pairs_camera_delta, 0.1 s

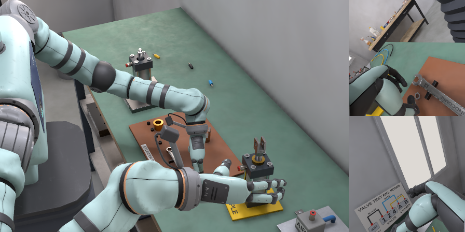R 129 96 798, 57 -16 81, 80 32 -50, 81, tips 13 -10 103, 18 89 104, 3 90 105. L 63 163 1441, 2 78 62, -15 -61 78, 13, tips 14 -21 90, 14 -58 92, 6 -36 62. Base. Camera 1066, -3 -78 -62

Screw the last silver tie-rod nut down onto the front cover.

R: position x=+0 y=+0 z=+0 rotation rx=-0.1 ry=+0.0 rz=-0.1 | L: position x=+0 y=+2 z=+2 grip=-1 thumb thumb_x=+0 thumb_y=+0 thumb_z=+0 index index_x=+0 index_y=+0 index_z=+0 middle middle_x=+0 middle_y=+0 middle_z=+0
